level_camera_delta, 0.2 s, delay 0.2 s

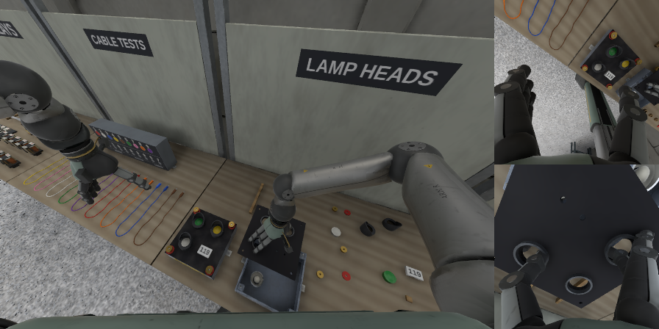R 108 684 247, 0 100 0, -93 0 -37, 83, tips 0 -53 145, 23 91 139, 0 48 147, -23 93 137. L -383 412 285, 0 100 -1, 98 0 18, 126, tips 0 76 145, 23 -74 147, 0 -74 147, -23 -74 147. Base. Camera 802, 0 73 69, 100 0 0

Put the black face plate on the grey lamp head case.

R495489420499500500485t500547489i500498501m500437475r500496503 L500500500 B500500500
